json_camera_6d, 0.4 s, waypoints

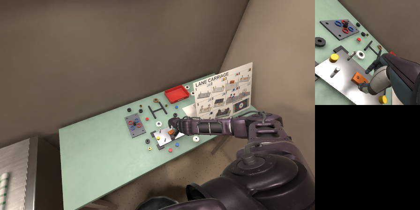R 83 140 798, 0 62 79, -46 -70 55, 16, tips 13 19 104, 13 59 105, 6 37 56, -8 35 49, -18 33 45. Base. Camera 757, 0 -62 -78
{"arm": {"position": [0.083, 0.140, 0.798], "rotation": [-0.887, 0.365, -0.283, -0.462, -0.697, 0.549], "gripper": 0.016, "thumb": [0.013, 0.019, 0.104], "index": [0.013, 0.059, 0.105], "middle": [0.006, 0.037, 0.056], "ring": [-0.008, 0.035, 0.049], "little": [-0.018, 0.033, 0.045]}, "base": [0.000, 0.000, 0.000]}

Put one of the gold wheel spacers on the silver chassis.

{"arm": {"position": [0.083, 0.122, 0.775], "rotation": [-0.887, 0.363, -0.286, -0.462, -0.693, 0.554], "gripper": 0.017, "thumb": [0.013, 0.019, 0.104], "index": [0.013, 0.059, 0.105], "middle": [0.005, 0.037, 0.061], "ring": [-0.008, 0.034, 0.054], "little": [-0.018, 0.033, 0.050]}, "base": [0.000, 0.000, 0.000]}
